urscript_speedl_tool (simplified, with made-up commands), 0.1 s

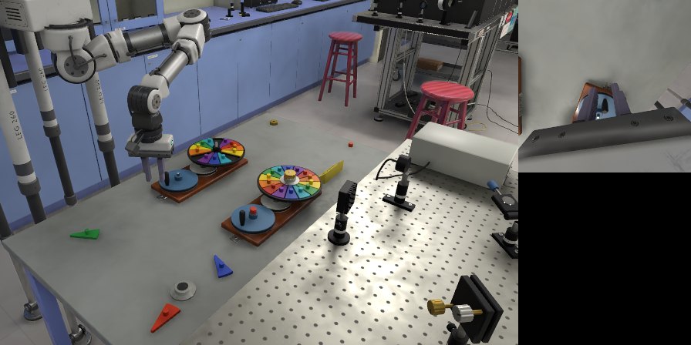R -272 595 948, 1 100 1, -100 1 4, 26. Base. Camera 693, 1 52 85, 100 -2 0

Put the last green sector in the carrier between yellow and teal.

speedl(in_tool([0.173, 0.186, 0.033, -0.02, 0.02, -0.18]), a=5)
rq_move(194)
set_base([0.000, 0.000, 0.00])
